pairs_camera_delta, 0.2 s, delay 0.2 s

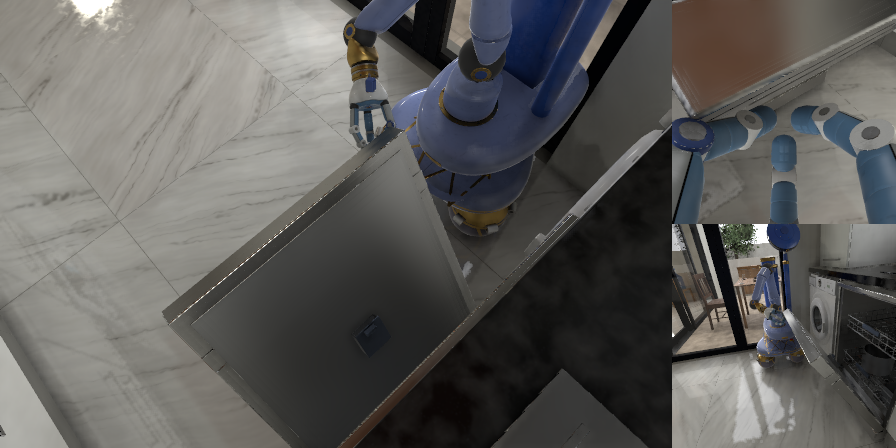R 83 -169 1102, 12 99 0, -87 10 49, 13, tips 0 -15 146, 12 7 146, -13 7 146. Camera 1574, -5 -42 -91

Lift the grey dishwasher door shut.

position x=+52 y=+31 z=-79 rotation rx=-0.2 ry=+0.2 rz=-0.4 grip=+1 thumb thumb_x=+0 thumb_y=-1 thumb_z=+0 index index_x=+0 index_y=+0 index_z=+0 middle middle_x=+0 middle_y=+0 middle_z=+0
